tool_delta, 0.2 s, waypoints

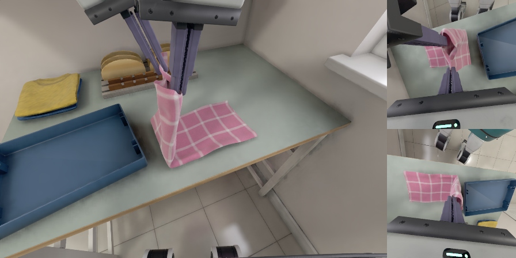R -29 184 258, -18 98 4, -93 -16 -34, 3. L -74 186 338, 27 96 6, -90 28 -33, 3. Base. Head -2 50. Camera 389, 0 77 64, 100 0 0

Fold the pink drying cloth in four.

R505455529504500500497 L500471546504500500497 B500500500
